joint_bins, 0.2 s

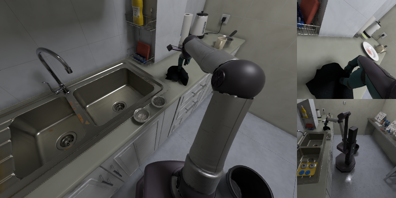R joints 14 31 18 69 -20 46 18, 694 -37 907, -1 0 -100, 98 -19 -1, 4, tips 19 30 126, 21 50 120, 6 47 116, -10 40 66, -21 39 60. Torso joints 451. Base. Head 2 48. Camera 21 156 1335, 67 2 -75, 4 -100 0

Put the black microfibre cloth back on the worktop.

128 130 126 131 127 123 129 0 128 128 128 128 128 128 128 128 128 128 128 128 128 128 128 128 128 128 128 128 128
